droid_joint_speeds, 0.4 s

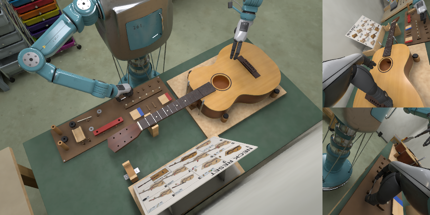R joints 79 74 -108 121 103 -38 -62, 312 -235 18, 0 1 -100, -1 100 1, 35, tips 15 12 124, 15 80 125, 7 43 74. L joints 79 76 -63 113 95 -64 -9, 461 303 229, 0 0 -100, -71 71 0, 96, tips 15 12 123, 21 -106 124, 4 -106 125. Torso joints 320. Base. Camera 919 -389 1089, -38 24 -89, 52 85 0

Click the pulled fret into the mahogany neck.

[0.04, 0.04, 0.03, 0.05, 0.00, -0.06, 0.04, 0.80, 0.002, 0.018, -0.002, 0.002, -0.013, -0.002, 0.000, 0.000, -0.011, 0.00, 0.00, 0.00, 0.00, 0.00, 0.00, 0.00, 0.00, 0.000, 0.000, 0.000, 0.000, 0.000, 0.000, 0.000, 0.000, 0.000, 0.000, 0.000, 0.000, 0.000]
